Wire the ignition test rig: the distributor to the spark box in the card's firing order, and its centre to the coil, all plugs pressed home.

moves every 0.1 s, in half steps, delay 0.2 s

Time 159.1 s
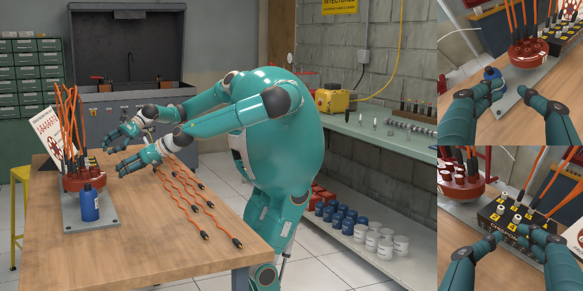C515 R386619695435556449427470561022t500480646i512519647m488519646e450603793 L421615600419556516536527589023t500521646i512481647m488481647e535555574

R532502523522484489500 L548506467485514479500e526482498
R533506525523484488500 L552512469483516477500
R535510527526482488500 L557516466482516476500
R536516528530480487500 L560520463481518474500
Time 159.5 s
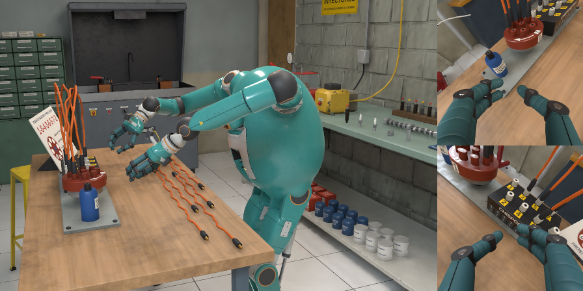C515 R393620700445568452418467547022t500480646i512519647m488519646e448594798 L431616593429568517549530582023t500521646i512481647m488481647e539544575

R539520529529480486500 L560526460481518474500
R537520527529480486500 L557526460481518474500
R537520527529480486500 L559526459481518474500
R537520527529482486500 L562526459481518474500
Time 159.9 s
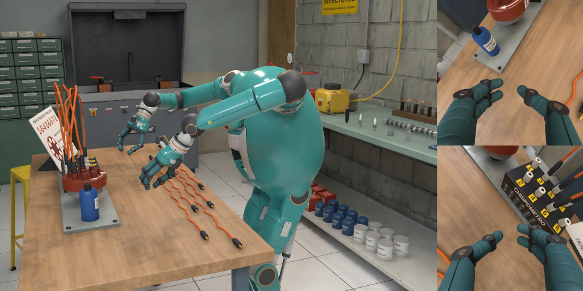C515 R402624707459582461409467527022t500480646i512519647m488519646e446588801 L445621585445582515564530570023t500521646i512481647m488481647e546544574

R537522527530482487500 L560528460481516474500
R537522527530480487500 L559528459478516474500
R537522527529480486500 L559528459478518474500
R537520527529480486500 L559526462481518474500e501492502
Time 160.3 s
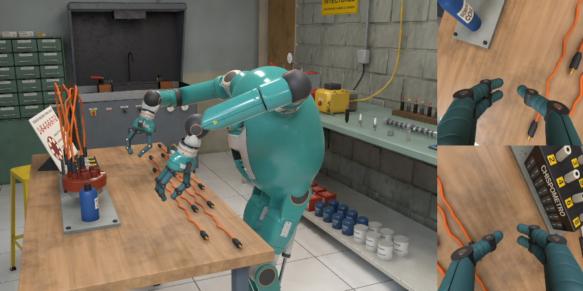C515 R410628713472593476404472506022t500480646i512519647m488519646e445584800 L459626576464593508578525557023t500521646i512481647m488481647e549544574

R537522527529480486500 L560528460481516474500
R537522527528482487500 L557526460481516474500
R537522527530482487500 L560528460481518474500
R535520524529482489500e490492480 L554524465481516477500
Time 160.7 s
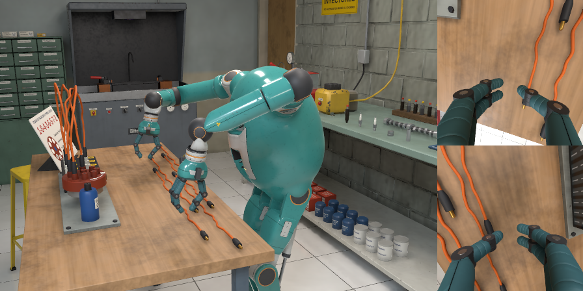C515 R419633720484598493403483486022t500480646i512519647m488519646e443582797 L473632567483599497589516543023t500521646i512481647m488481647e550543574

R527514517520486490500 L540520473487512482500
R517508513512490493500 L527512483492508489500
R508506507
R501502502502500499500 L502500499499500498500
